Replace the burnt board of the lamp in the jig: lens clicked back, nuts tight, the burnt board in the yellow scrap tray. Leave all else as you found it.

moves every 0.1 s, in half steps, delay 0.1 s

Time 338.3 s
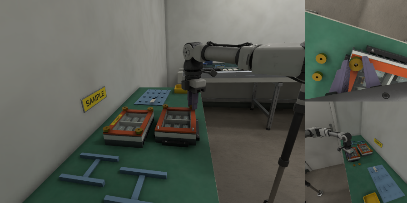C521 R542571407501600501539500408024e591514332

R500500498498384500500
R500500498498384500500e501516504
R500500498498384500500
R500500498498384500500
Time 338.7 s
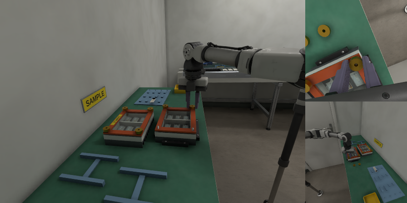C521 R541571407500600501594500466024e592518332

R500500498498384500500e502520504
R500500498498384500500
R502500498498384500500
R502500498498384500500e500500500
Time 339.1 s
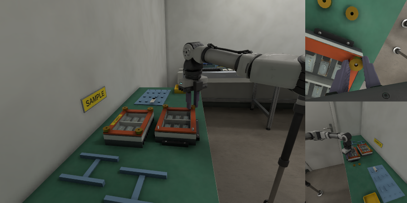C521 R541571407500600501589500546024e592522333

R502500498498386500500e498482496
R502500498498386500500
R502502498498384500500e501514504
R502502500498384500500e498498500
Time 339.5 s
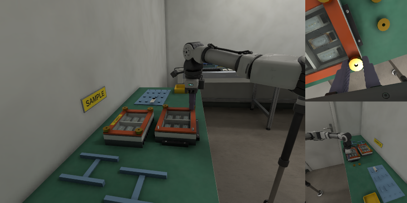C521 R541570407500600501527499596024e593523333

R502502500498384500500e496484499
R502502500498384500500
R502502500498384500500e501514506
R502502500498384498500e498490498
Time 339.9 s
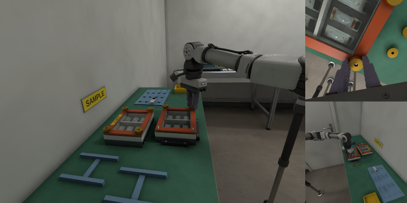C521 R541570407500600500447499584024e593523333

R502502500500386498500e496484499
R502502500500418498500
R500502500500462498500
hold
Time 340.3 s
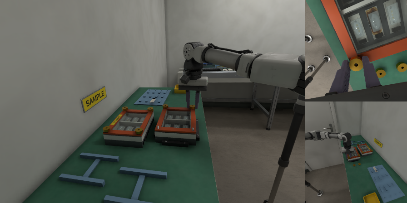C521 R541570407500600500406500533024e592522333

hold
R500502500500500498510
R500502500500500498509
hold
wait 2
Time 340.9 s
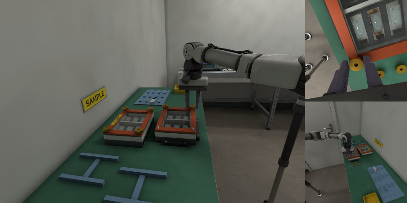C521 R541571407500600500405500532034e592522333

hold
hold
R494498483
R486498457500500500467
R486498457
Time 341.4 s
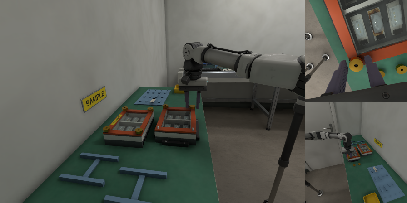C521 R541571406501600500405501532033e593522333

R491500477
hold
hold
R510500503
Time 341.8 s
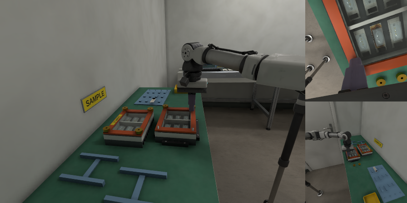C521 R539571400501600500405501532000e595522331

R523500505
R529500508
R528500511
R526500527500502500500e495498505
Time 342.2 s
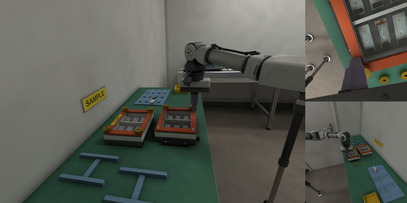C521 R543571401500600500405500531000e596523330

R520500546e482496516
R509500551
R495500541
R474502530
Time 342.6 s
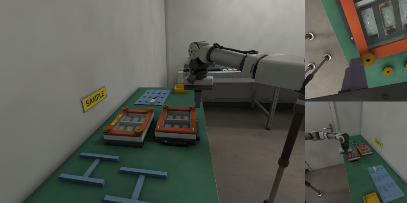C521 R547570408501600499405501532000e594523332

R452502520
R449502509
R459500495
R470500474
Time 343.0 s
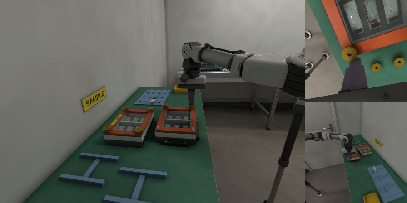C521 R541571413501600500405501532000e589523338

R478500452e515490478
R489500447
R503500459
R523502473
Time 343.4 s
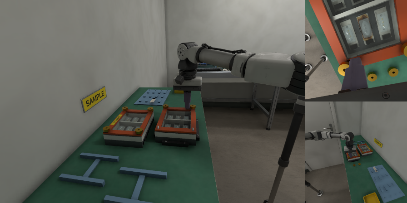C521 R536570406500600500405500532000e591521335

R544502478
R551502491
R541502505
R528502527e495498505
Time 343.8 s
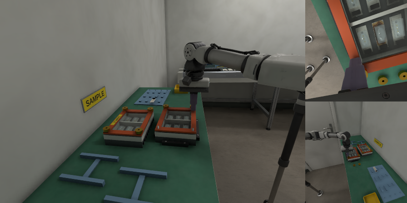C521 R542570401500600500405500532000e596523330

R522502548
R509502553
R495502543
R472502530
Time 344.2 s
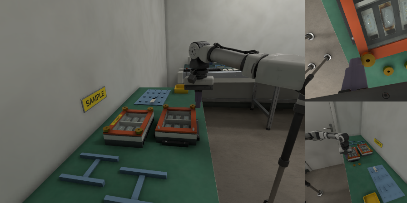C521 R548570407501600499405501532000e594523332

R452502522
R449502509
R459502495
R470502474
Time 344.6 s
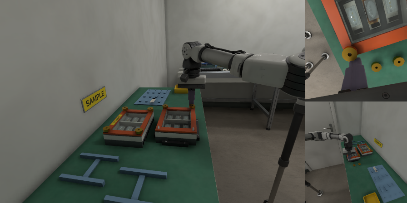C521 R541570413501600500405501533000e589523338

R476502453e515490478
R487502447
R503502459
R525502473
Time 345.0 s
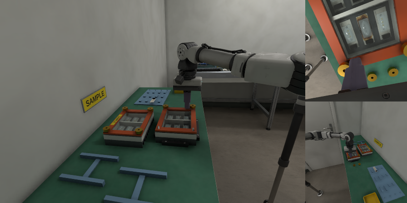C521 R536570406500600500405500532000e591521335

R546502480
R549502492
R537502505
R525502525
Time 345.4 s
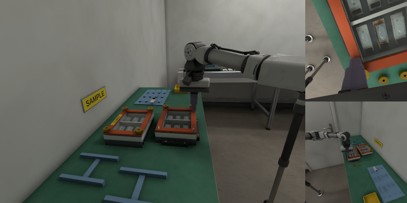C521 R543570401500600500405500532000e596523330

R520502546e482498516
R508502549
R495502539
R481502525
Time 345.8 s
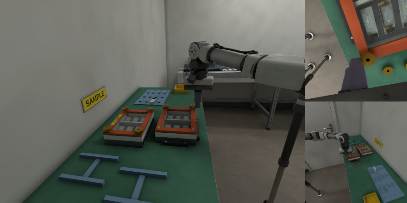C521 R547570408501600499405501532000e594523332

R472500516
R479500511
R491500511500500502533
R499500510
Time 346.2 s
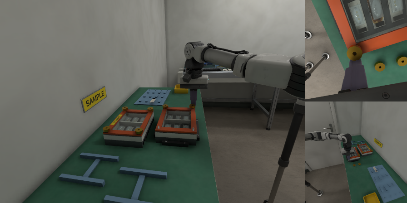C521 R544570412501600500405501532000e590523336

R501500506500500500500
hold
hold
hold
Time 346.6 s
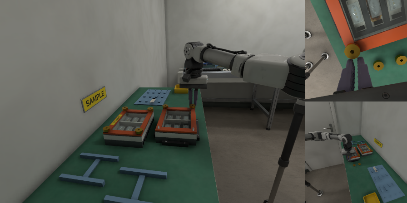C521 R544571413501600500405501532015e590523337

hold
hold
hold
R494500483
R487500459500500500467
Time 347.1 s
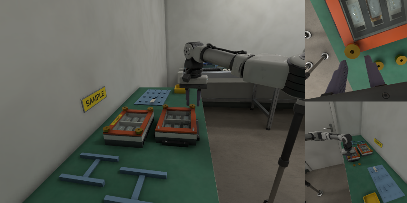C521 R544570413500600500405500532033e590523337

R487500459
R493500479
hold
hold
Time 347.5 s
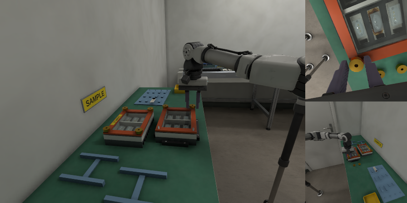C521 R541570407500600500405500532025e592523334

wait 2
R500496500
R500492500
R500488500
R500486500e498488498
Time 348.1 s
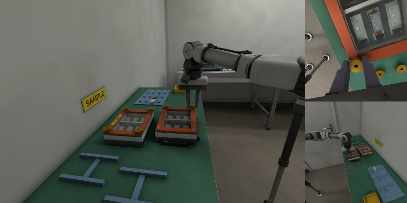C521 R541570407500600500405500532024e592523334

R500490502e498488498
R500496502
hold
hold
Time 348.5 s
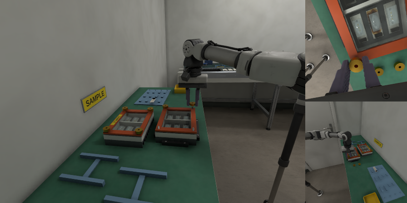C521 R541568407500600500405500532024e592521333

R494482513500546500500
R488470530500592500500e472466520
R478474551500616500500e460464535
R474490564502620500500e456474548
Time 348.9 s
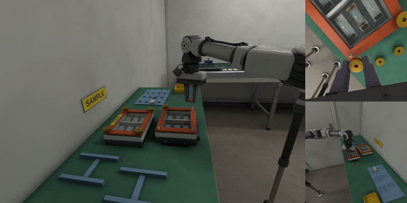C521 R540564411500600499426501568024e589518335

R471500572502620500500e455480556
R469502575500620500500e456482562
R469502575500620500500e456482568
R469504575500620500500e462482565
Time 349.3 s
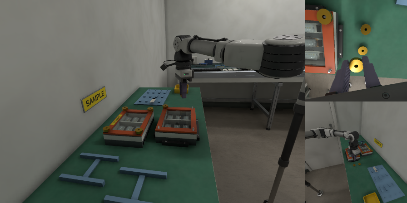C521 R534564424500600500493500600024e580513347

R469506575502620500500e465486569
R469514575502618500500e469494571
R474546564500602500500e479510559
R480576547500578502500e486528550
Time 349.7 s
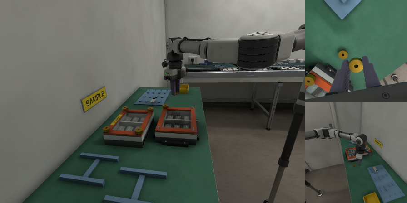C521 R527567441501600500577499564024e572510361

R489586526500544502500e497536527
R495576509e503536510
R500550498e504526501
R500528498502500500500e504514498
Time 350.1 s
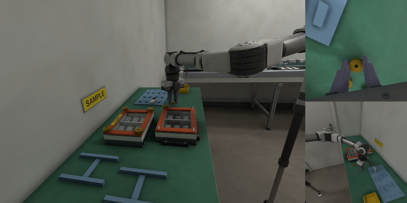C521 R525583446500600500591500541024e571516368

R500514498
R500510500
R500506500
hold
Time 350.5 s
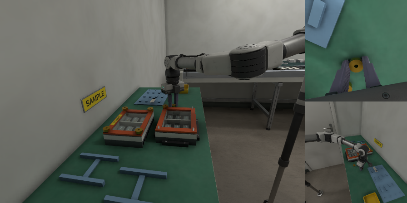C521 R525585446500600500591500541024e571518368

hold
R500504500500500500513
R500498500500506500500
R500468500500534498500
R500432500500566498500
R500406500500592500500e492444497
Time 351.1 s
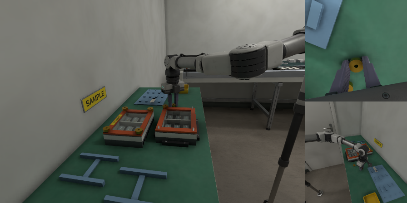C521 R525583446501600500595499532024e571517368

R499404492500604500500e495438491
R490424469500608500500e503448475
R479450444500608500500
R469476419500610500500
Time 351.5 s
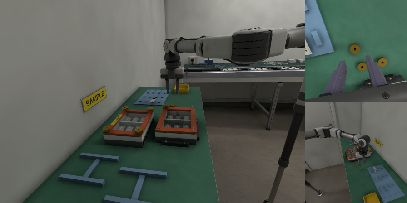C521 R524565443500600500593500463037e570506365

R465492404500610498500e520492449
R463500398500608498500e523494447
R463506404500604500500e522496453
R472522423500584500500e519508463
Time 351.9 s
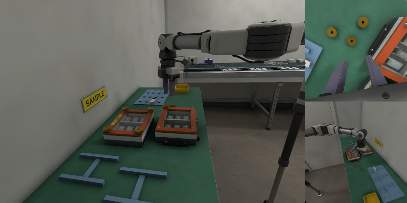C521 R517562425501600500540500408037e574504355

R479530448500556500500e511508478
R491526475500528500500e508510487
R497510492
hold
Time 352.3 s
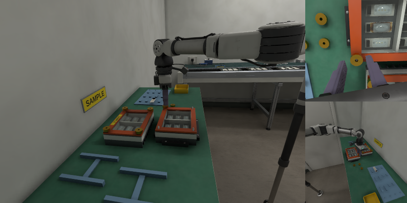C521 R513567413501600500497500400037e577506350

R500500500
R500502500
R498512500500502500500
R498520500498502502500
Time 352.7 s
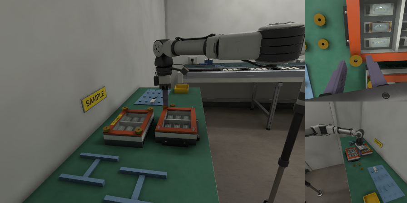C521 R513567413500600500497500400037e577506349

R498522500
R500516500
R500508500
hold
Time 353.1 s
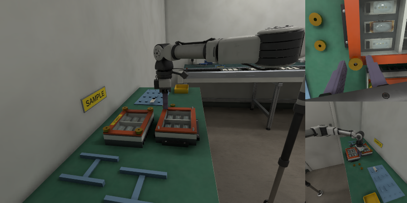C521 R513571413500600499496499400037e577508350

hold
R500500500500500500463
hold
hold
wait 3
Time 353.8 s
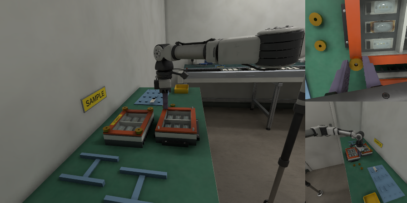C521 R513571413500600500496499400025e577508350

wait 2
R500500500500494500500
R500500500500484500500
R500500500500472500500
R498500498500460500500
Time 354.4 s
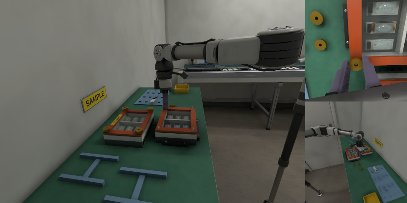C521 R513571413500600500501500400025e577508350

R498500498500448500500e500498500
R500500498500436500500
R502500500500420500500
R500500500500402500500e502508500
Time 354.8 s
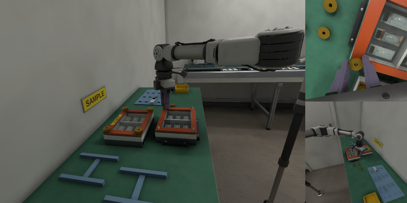C521 R513571413500600500539500408025e577508350

R500500500500386500500
R500500500500380500500e502506500
R500500500500382500500
R500500498500380502500e500506500
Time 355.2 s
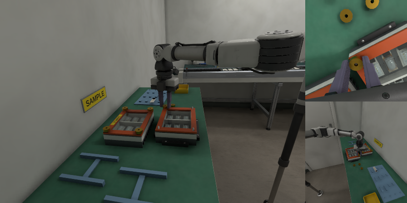C521 R513571413500600500592500461025e577510350

R500500500500382502500
R500500500500382500500e502508500
R500500502500380500500
R500500500500382500500e500510502
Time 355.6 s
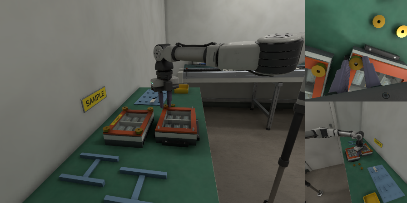C521 R513571413500600500591500542025e578512350

R500500500500382502500
R500500500500382502500e502510500
R500502500500382500500
R500502500502380500500e500510502
